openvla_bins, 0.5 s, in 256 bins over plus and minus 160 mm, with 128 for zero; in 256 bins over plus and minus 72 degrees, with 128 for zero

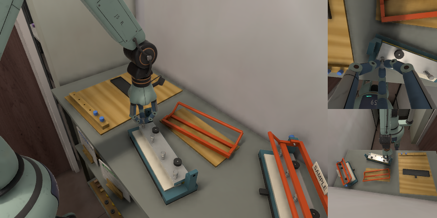R -73 33 776, -3 77 64, 29 61 -73, 9, tips 0 -13 146, 10 6 146, -11 6 146. Base. Camera 614, 3 -78 -63

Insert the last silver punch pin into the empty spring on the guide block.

128 132 131 128 128 128 0 128 128 128 128 128 128 128 128 128 128 128 128
